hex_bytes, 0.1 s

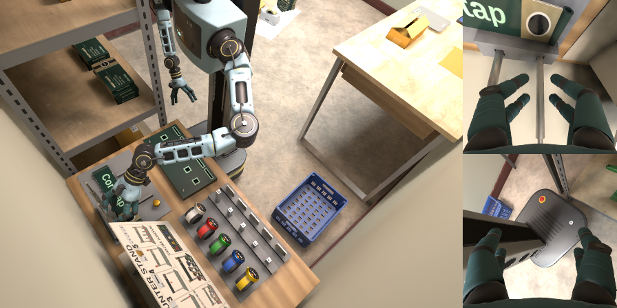R -155 1289 1140, 30 79 -53, -88 45 16, 112, tips 19 -66 131, 19 66 131, -19 66 131, -19 -66 131. L -283 915 322, -44 71 -56, 78 -1 -62, 31, tips 19 23 131, 19 -24 131, -19 -24 131, -19 23 131. Base. Camera 1880, 8 85 52, 100 -9 0

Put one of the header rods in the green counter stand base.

8008008008008008000008008008008008008008008008008008008007FF7FD880800800800D138007CF7ED8008577E08008577E08007A67E0800800800
